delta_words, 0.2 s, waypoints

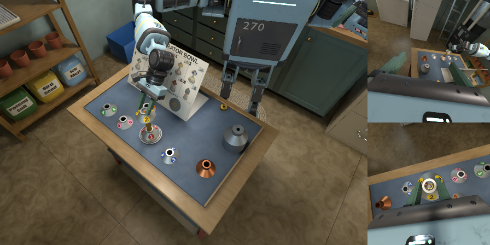R -159 694 531, -38 82 -43, -75 0 66, 36. L 488 382 559, -77 39 -50, -59 -13 80, 110. Base. Camera 903, 0 83 56, 100 0 0

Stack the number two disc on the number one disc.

R right 1 down 5 tipaway 0 close 36 L right 0 tipaway 0 B500500500
